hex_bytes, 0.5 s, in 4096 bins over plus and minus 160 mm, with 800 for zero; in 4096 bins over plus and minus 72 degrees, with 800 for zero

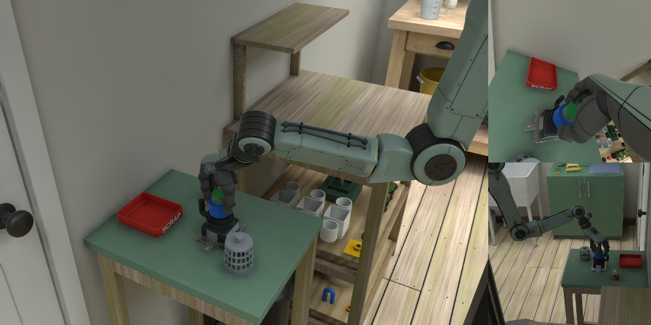R -53 669 896, 0 100 -1, -51 0 86, 55, tips 19 19 149, 31 93 150, 8 93 150, -13 48 80. Camera 772, 0 53 85, 100 -1 0

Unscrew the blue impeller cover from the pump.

7FA7F88177F7802C7786B800800800800800800800800800800800800
